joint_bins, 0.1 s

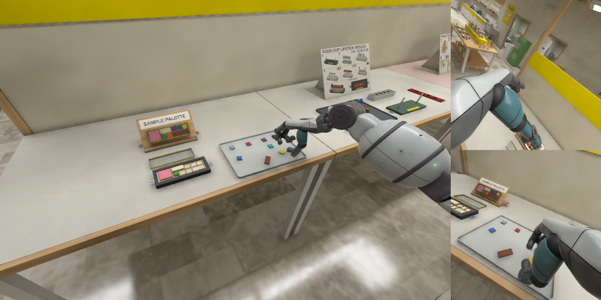R joints 31 62 2 103 76 -58 4, 681 -488 60, 7 28 -96, 98 14 11, 16, tips 24 33 133, 26 84 136, 9 55 93. L joints 125 43 -56 135 48 -115 149, 620 100 581, 76 -48 -43, -53 -85 0, 119, tips 21 14 152, 30 -130 154, 6 -130 154. Torso joints 449. Head -23 40. Camera 209 -33 564, 70 -30 -64, -39 -92 0

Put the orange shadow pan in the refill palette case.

132 129 127 116 138 121 118 35 128 128 128 128 128 128 128 128 128 128 128 128 128 128 128 128 255 128 128 128 128 128 128 128 128 128 128 128 128
